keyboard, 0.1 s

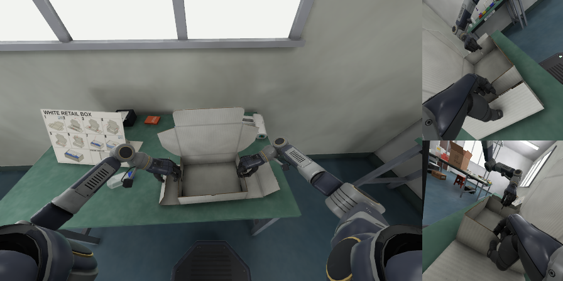R 151 635 329, -34 90 -27, -92 -38 -10, 0, tips 16 38 104, 19 53 109, 6 45 62, -10 43 56, -21 42 50. L -197 610 303, 3 100 1, -99 3 -12, 46, tips 15 -18 127, 21 -74 125, 4 -84 125, -12 -85 121, -27 -87 109. Base. Head 0 48. Camera 1448, 0 74 67, 100 0 0

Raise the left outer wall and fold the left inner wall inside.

L> d1 r1 j1 x16 thumb 0 4 1 index 0 -1 1 ring 0 1 0 little 0 2 0
